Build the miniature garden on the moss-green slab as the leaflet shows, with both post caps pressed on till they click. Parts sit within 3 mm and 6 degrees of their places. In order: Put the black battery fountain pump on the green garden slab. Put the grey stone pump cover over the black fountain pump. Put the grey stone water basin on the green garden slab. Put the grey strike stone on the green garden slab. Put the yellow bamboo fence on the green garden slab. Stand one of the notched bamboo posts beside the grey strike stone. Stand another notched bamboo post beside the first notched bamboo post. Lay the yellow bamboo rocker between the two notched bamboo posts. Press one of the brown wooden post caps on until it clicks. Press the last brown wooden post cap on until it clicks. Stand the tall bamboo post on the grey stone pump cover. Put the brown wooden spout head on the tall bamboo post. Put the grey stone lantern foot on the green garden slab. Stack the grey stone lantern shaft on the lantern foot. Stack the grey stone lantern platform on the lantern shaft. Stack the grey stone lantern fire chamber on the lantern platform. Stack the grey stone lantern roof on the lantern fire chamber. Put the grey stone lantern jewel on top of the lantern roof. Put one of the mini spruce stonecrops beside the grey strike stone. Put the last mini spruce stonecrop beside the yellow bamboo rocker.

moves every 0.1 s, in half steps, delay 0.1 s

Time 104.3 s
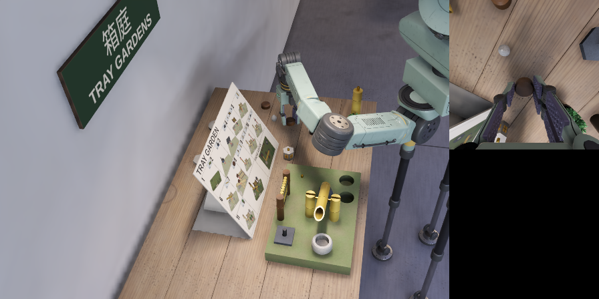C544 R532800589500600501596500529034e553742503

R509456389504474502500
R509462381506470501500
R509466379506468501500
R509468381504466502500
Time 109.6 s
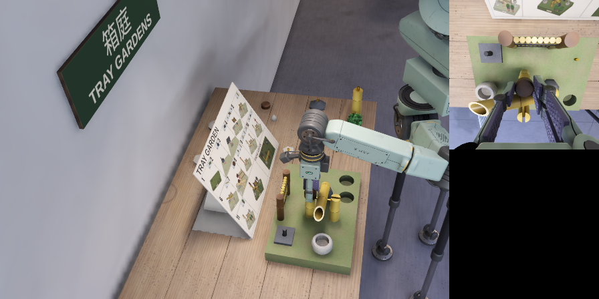C544 R536776482500600499526501597034e621740461

hold
R500498500
hold
hold
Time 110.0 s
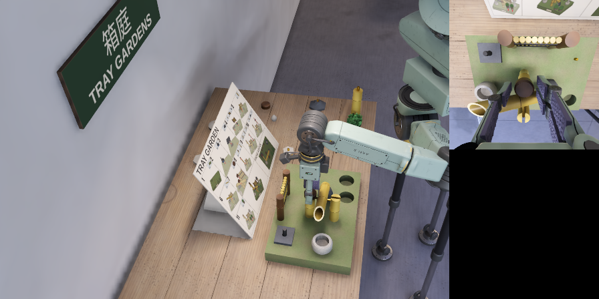C544 R536777482500600500526500597047e620740461

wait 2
R500490500
R500474500
R497464515500500500516
R492462542
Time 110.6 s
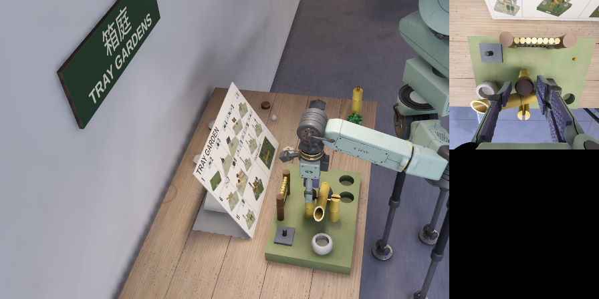C544 R536774482500600500526500597047e620739461

R486472572
R480490604
R477510617
R477518623e435492518
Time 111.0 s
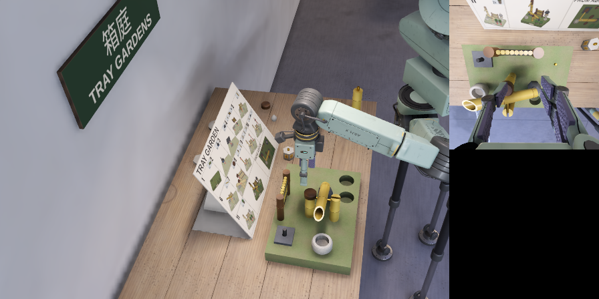C544 R533768497500600500526500597063e614733465

R478522624500500500500e421508516
R477524623e419502523
R477526623e411512526
R479526618e409516533
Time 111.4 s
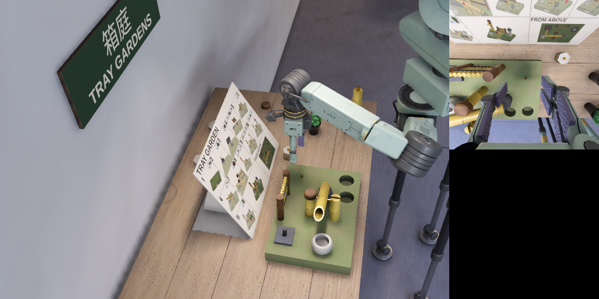C544 R529773524500600499526501597063e598732470

R477530620e412508544
R477530617e409518549
R477528620e406522558
R477530620e416510568
